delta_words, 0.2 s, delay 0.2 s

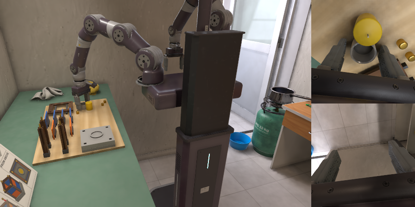R 114 349 1321, 0 100 0, -94 0 -34, 94. L -421 529 1152, 0 100 0, -42 0 -91, 64. Base. Camera 563, 0 41 91, 100 -1 0

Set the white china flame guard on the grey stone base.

R tipaway 0 L right 0 close 26 B500500500
